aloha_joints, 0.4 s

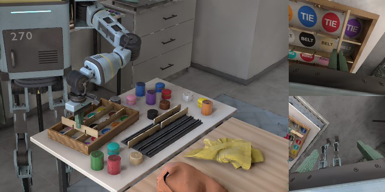R joints 100 42 -62 115 -80 115 -105, 385 -197 371, 0 0 -100, 0 -100 0, 110. L joints 81 33 -90 93 72 -80 -77, 467 156 71, 0 0 -100, 66 -75 0, 4. Torso joints 500. Base. Camera 2035 0 1025, -86 24 -46, 25 97 3
[1.422, 0.572, -1.568, 1.617, 1.261, -1.398, -1.344, 0.03, 1.737, 0.739, -1.084, 2.012, -1.391, 1.999, -1.838, 1.00, 0.500, 0.000, 0.000, 0.000]

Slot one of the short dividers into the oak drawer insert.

[1.406, 0.568, -1.574, 1.604, 1.248, -1.383, -1.348, 0.00, 1.738, 0.739, -1.084, 2.012, -1.391, 1.999, -1.838, 1.00, 0.500, 0.000, 0.000, 0.000]
